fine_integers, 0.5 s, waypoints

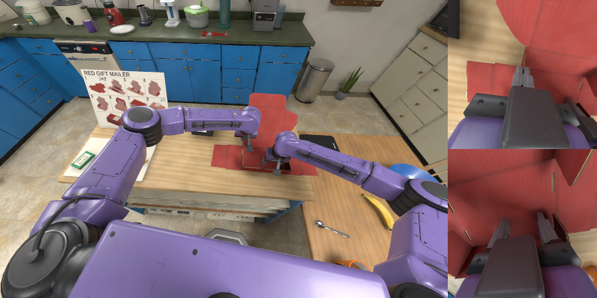R 506 -153 17, 18 1 -98, 7 -100 0, 60. L 587 -5 78, 35 2 -94, 6 -100 0, 3. Base. Head 10 56. Camera 119 13 655, 55 10 -83, 17 -98 0
50632,-15257,1693,-31219,-1040,-2869,6010,58721,-467,7780,-30788,-996,-5631,304,0,0,0,1746,9761

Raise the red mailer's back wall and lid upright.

50579,-15374,538,-31267,-826,-2802,6043,54367,-1000,5219,-30291,-766,-8116,307,-6,0,1,1746,9758
